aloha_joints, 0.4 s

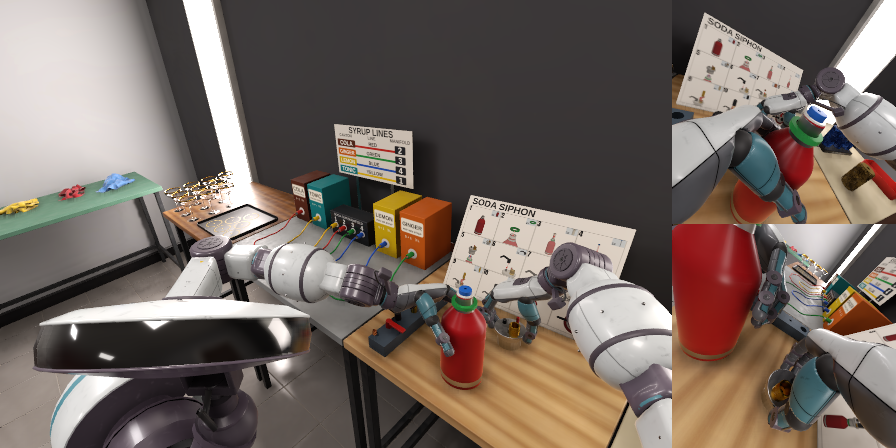R joints 119 30 -75 74 109 -74 -49, 853 -37 902, 1 0 -100, -1 100 0, 66, tips 22 13 153, 30 99 154, 6 100 154. L joints 123 57 -88 127 49 -31 115, 688 -11 986, 0 -87 -49, -100 0 1, 114, tips 21 10 153, 30 -125 155, 6 -125 155. Torso joints 286. Base. Camera 117 -340 1577, 55 72 -43, 76 -65 -11
[2.139, 0.997, -1.540, 2.218, 0.851, -0.546, 2.008, 0.96, 0.021, 0.010, 0.153, 0.030, -0.125, 0.155, 0.006, -0.125, 0.155, 2.084, 0.524, -1.306, 1.292, 1.894, -1.299, -0.863, 0.55, 0.022, 0.013, 0.153, 0.030, 0.099, 0.154, 0.006, 0.100, 0.154, 0.286, 0.000, 0.000, 0.000]

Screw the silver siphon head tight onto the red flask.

[2.139, 0.998, -1.539, 2.220, 0.850, -0.547, 2.009, 0.90, 0.021, 0.005, 0.153, 0.030, -0.120, 0.155, 0.006, -0.120, 0.155, 2.103, 0.523, -1.292, 1.294, 1.898, -1.322, -0.847, 0.43, 0.024, 0.044, 0.148, 0.030, 0.078, 0.151, 0.006, 0.088, 0.152, 0.286, 0.000, 0.000, 0.000]
